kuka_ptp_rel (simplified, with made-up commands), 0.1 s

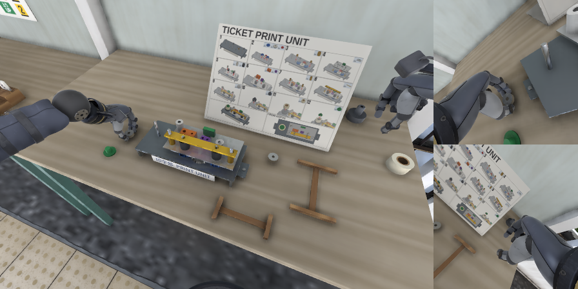R joints 115 84 -98 126 72 -79 54, 470 -370 1052, 0 0 -100, 98 -18 0, 19, tips 15 23 125, 15 71 126, 6 43 74, -10 41 66, -21 39 60. L joints 65 59 -75 96 60 -50 28, 610 282 866, 0 0 -100, -97 25 0, 25, tips 15 -24 125, 24 -64 126, 7 -64 126, -10 -40 66, -21 -39 59. Torso joints 664. Base. Head 0 50. Camera 138 -11 1373, 64 1 -77, 0 -100 -1

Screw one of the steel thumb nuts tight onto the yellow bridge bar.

R: GRIP(18.4)
L: GRIP(7.6)
L: SET_thumb({thumb_x 0.0, thumb_y -2.3, thumb_z -1.2})
L: SET_index({index_x 0.0, index_y 1.7, index_z -0.5})
L: SET_middle({middle_x 0.4, middle_y 1.1, middle_z -0.7})
L: SET_ring({ring_x 0.0, ring_y 0.0, ring_z -1.0})
L: SET_little({little_x 0.0, little_y 0.0, little_z -1.0})
